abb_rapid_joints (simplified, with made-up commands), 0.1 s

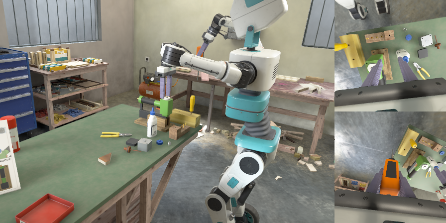R joints 142 52 -106 118 110 -84 54, 428 -194 1166, 42 7 -91, -17 99 0, 42. L joints 107 34 -101 97 -76 87 -122, 472 145 989, 1 -1 -100, 5 100 -1, 52. Torso joints 357. Base. Camera -213 1430 1429, 43 -83 -35, -88 -48 5
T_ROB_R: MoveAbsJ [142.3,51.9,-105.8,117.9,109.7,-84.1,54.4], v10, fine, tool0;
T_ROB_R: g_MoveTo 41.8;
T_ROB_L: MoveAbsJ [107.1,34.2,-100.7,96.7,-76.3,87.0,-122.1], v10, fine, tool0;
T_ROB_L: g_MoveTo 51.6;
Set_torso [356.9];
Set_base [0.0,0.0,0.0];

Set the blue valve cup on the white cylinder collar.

T_ROB_R: MoveAbsJ [142.4,51.7,-105.7,117.8,109.8,-84.3,54.5], v20, fine, tool0;
T_ROB_R: g_MoveTo 31.9;
T_ROB_L: MoveAbsJ [106.2,41.1,-103.5,102.3,-78.6,84.8,-123.8], v300, fine, tool0;
